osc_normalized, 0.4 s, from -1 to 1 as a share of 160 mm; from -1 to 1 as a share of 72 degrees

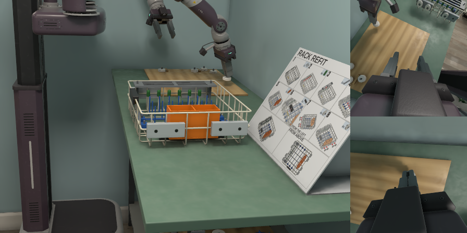R 666 -72 68, 32 17 -93, 26 -96 -9, 6. L 418 72 205, 19 -66 -72, -96 -27 -1, 52. Base. Camera 95 -1830 459, 19 93 -31, 98 -18 4

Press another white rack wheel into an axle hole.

[-0.605, 0.262, 0.583, 0.233, 0.066, 0.000, 1.00, -0.002, 0.001, 0.001, 0.000, 0.000, 0.000, -0.11, 0.000, 0.000, 0.000]
